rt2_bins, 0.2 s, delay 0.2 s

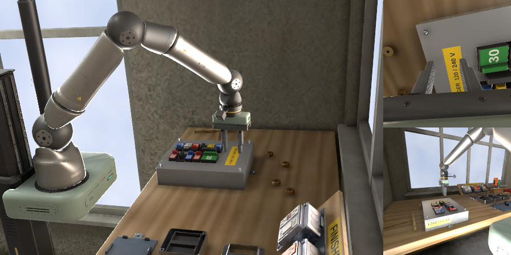R 532 227 115, 0 0 -100, -99 10 0, 38. Camera 779 -1079 703, -26 90 -36, 97 25 -7

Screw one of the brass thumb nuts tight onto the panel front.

0 163 124 113 128 128 202 168
